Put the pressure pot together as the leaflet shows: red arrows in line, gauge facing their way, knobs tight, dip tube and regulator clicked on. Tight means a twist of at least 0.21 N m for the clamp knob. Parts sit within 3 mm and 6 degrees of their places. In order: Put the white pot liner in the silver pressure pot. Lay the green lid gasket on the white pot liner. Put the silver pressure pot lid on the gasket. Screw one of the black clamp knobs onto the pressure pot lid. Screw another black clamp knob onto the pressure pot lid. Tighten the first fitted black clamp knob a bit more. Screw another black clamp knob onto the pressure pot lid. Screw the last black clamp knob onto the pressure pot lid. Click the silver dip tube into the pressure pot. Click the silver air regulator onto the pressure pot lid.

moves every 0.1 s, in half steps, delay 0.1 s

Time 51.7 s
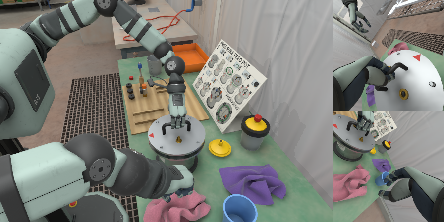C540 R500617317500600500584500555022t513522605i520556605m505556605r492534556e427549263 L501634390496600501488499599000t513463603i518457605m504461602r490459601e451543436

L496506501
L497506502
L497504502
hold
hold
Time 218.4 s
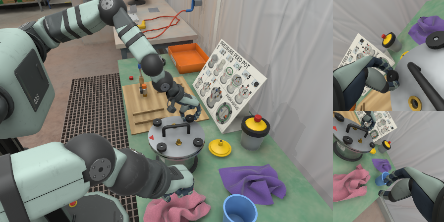C540 R500617317500600500584500555022t513522605i520556605m505556605r492534556e427549263 L517640406501600501404501471027t513482604i520442605m505442605r492466554e454550437

L496498501500502500500t503474492i498515496m499516494r500500498
L496498501500514500500r500500498
L497498502500528500500r500500498
L496498501498536501500t503474491i498515495r500500498
L496498501498538501500
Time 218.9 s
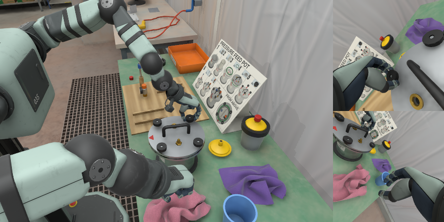C540 R500617317500600500584500555022t513522605i520556605m505556605r492534556e427549263 L517640406501600501402501481025t514481604i520443605m504444605r492466551e453549440

L494498499500538500500t499474491r500499498
L496500498500538500500
L495500496500538500500t494474491m501513495r500499498
L493498498497536500500
L492500496498528501500t491474491m501512495r500499499
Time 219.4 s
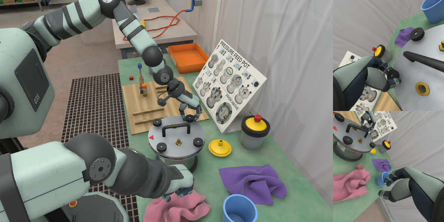C540 R500617317500600500584500555022t513522605i520556605m505556605r492534556e427549263 L517640407501600501401501514023t521480604i520443605m504446605r492465548e451547448

L494500495498520501500t489475491i498516495
L492498493500518500500
L497498500500496500500t487474490m501511495
hold
L496498498t486474490
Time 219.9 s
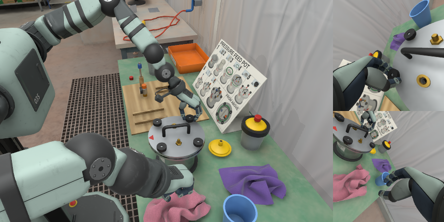C540 R500617317500600500584500555022t513522605i520556605m505556605r492534556e427549263 L518640407501600500404501526023t521480604i519442605m504446605r492464547e451547450

hold
Lt486474490
Lt494484495i500510497m501507497
Lt499497500i500502500m500501500
Lt501500500i500499500m500499500
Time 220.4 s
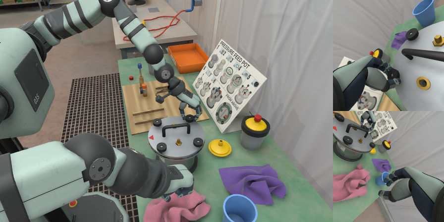C540 R500616317500600500584500555022t513522605i520556605m505556605r492534556e427549263 L518640407501600500403501524024t520481604i520442605m504446605r492464547e451547450

Lt499500500
Lt499500500i500499500m500499500
Lt499501500m500499500
Lt499504500i500496500m500497500
Lt496507500i500493500m501490500r500501503
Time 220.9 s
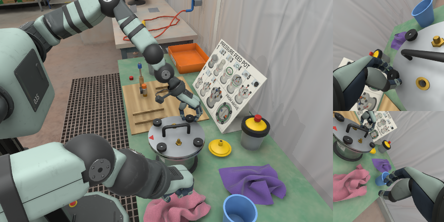C540 R500617317500600500584500555022t513522605i520556605m505556605r492534556e427549263 L517639407501600500403501525028t521482604i520440606m504443606r492464547e451547450

Lt494505500m501489499r500501504
L498498504t494502500i500497500m501494500r500501505
Lt496500500m501499500r500501505
Li500501500r500501504
Lt499500500
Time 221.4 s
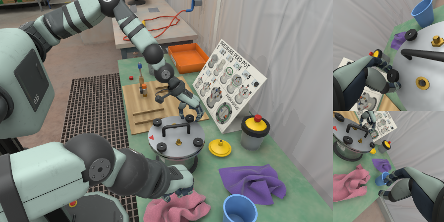C540 R500617317500600500584500555022t513522605i520556605m505556605r492534556e427549263 L517640407501600500403500525041t514487604i520434606m505434605r492466553e451547450

hold
L497488502r500500501
L495464506t499500500
L487448520
L470458553
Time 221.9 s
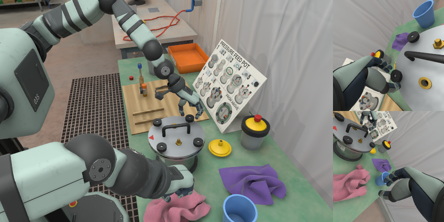C540 R500617317500600500584500555022t513522605i520556605m505556605r492534556e427549263 L517636407501600500403501525041t513487604i520435606m505434605r492466555e450545451

L454476585500502500500
L449488599
L447494603e449492584
L448496600e445498582
L447498598500502500500
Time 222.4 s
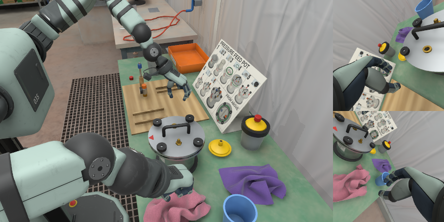C540 R500616318500600500584500555022t513522605i520556605m505556605r492534556e427549263 L506630431501600500403501526041t513487604i520435606m505434605r492466556e439537469

L448496597
L448496600500502503500
L449496599
L448496600
L449496599500502500500e417520556
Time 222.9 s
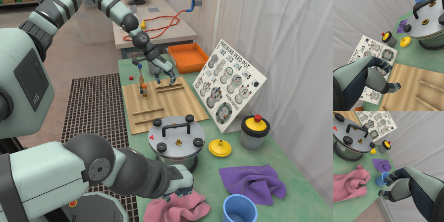C540 R500616317500600500584500555022t513522605i520556605m505556605r492534556e427549263 L494629455501600500404500527041t513487604i520435606m505434605r492466556e420538488

L448498597
L448498597498502501500
L448496597
L450496596
L451496595501502502500
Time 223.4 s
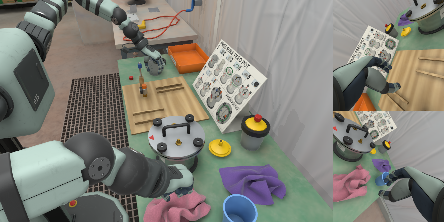C540 R500616318500600500584500555022t513522605i520556605m505556605r492534556e427549263 L481628482501600500404501528041t513487604i520435606m505434605r492466556e397544501

L450498596
L450498596500502500500
L450496596e473496501
L451498595e497476492
L452506592e513474490
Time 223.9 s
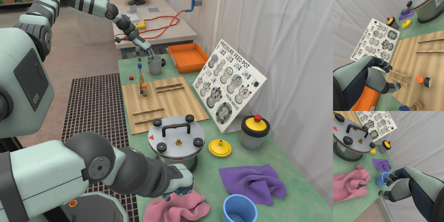C540 R500616318500600500584500555022t513522605i520556605m505556605r492534556e427549263 L469627508501600500404501530041t513487604i520435606m505434605r492466556e384548504

L460520576e519490495
L476536541e524508502
L488540514e521514504
L496522501500500500500
L499504498
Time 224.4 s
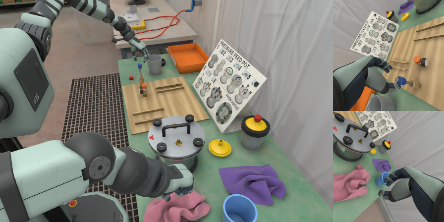C540 R500616318500600500584500555022t513522605i520556605m505556605r492534556e427549263 L461634524500600500405500530041t513487604i520435606m505434605r492466556e388546503

hold
hold
hold
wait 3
L498498494
hold
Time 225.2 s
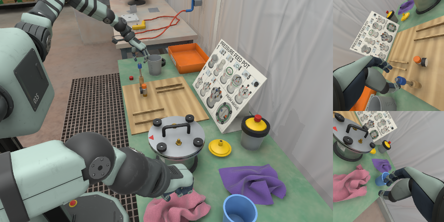C540 R500616318500600500584500555022t513522605i520556605m505556605r492534556e427549263 L461635524500600500405500530041t513487604i520435606m505434605r492466556e388546503

hold
hold
L491514502t500498500i500503500m500503500
L485530504t500499500i500501500m500501500e512512503
L488536504t500494499i500503499m500503499r500500499
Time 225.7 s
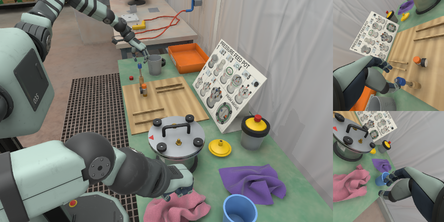C540 R500616318500600500584500555022t513522605i520556605m505556605r492534556e427549263 L461635524501600500405500530041t513487604i520435606m505434605r492466556e388547503

L494532502t500499500i500502500m500502500r500499500
L497520500i500501500m500501500r500499500
Lt500494500i500504500m500503500r500500499
Lt500499500i500501500m500501500r500501500
Lt500497500i500502500m500502500
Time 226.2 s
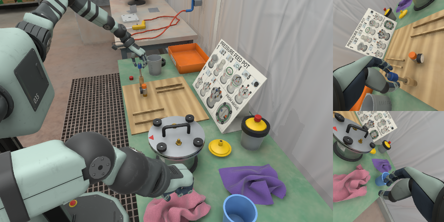C540 R500616318500600500584500555022t513522605i520556605m505556605r492534556e427549263 L459643525500600500405500530034t513484604i520438605m505438605r492466555e390550504

Li500501500r500500501
Lt500496500i500505500m500505500
hold
Lt500496500i500505500m500505500
Lt500496500i500505500m500505500
Li500505500m500505500
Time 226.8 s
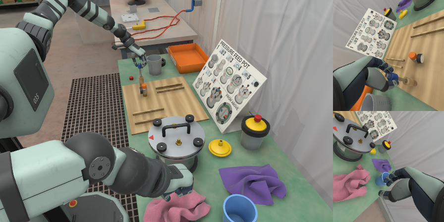C540 R500616318500600500584500555022t513522605i520556605m505556605r492534556e427549263 L459643525500600500405500530022t513479604i520444605m505444605r492466556e390550504

Lt500497500i500505500m500505500
Lt500501500i500506500m500500499
Lt500494499i500502499m500502499r500500499
Lt501487496i499504498m500505498r500500497
Lt501486496
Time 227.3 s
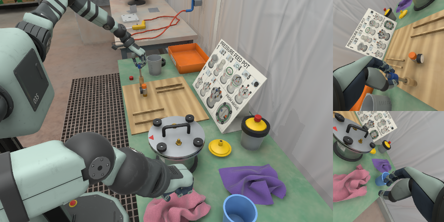C540 R500616318500600500584500555022t513522605i520556605m505556605r492534556e427549263 L459643525500600500405500530017t513478605i520450606m505447605r492466556e390550504

Lt501488497
Li499506498m500507498r500500498
Li499507498r500500498
Lt501488497m499507497r500500498
L497494500t501487496r500500498
L499470498r500500498
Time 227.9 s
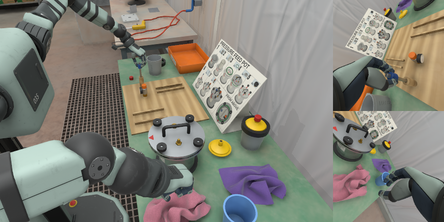C540 R500616318500600500584500555022t513522605i520556605m505556605r492534556e427549263 L459643525500600500405500530015t513476604i520449605m505448605r492466551e390550504

L499440498t501486496r500500498
L499412498r500499498e508432474
L501400492500498500500m500507497e519418463
L512412463500496500500t501485496i499507498r500499499e529416453
L522438430500494500500r500499499e537422447
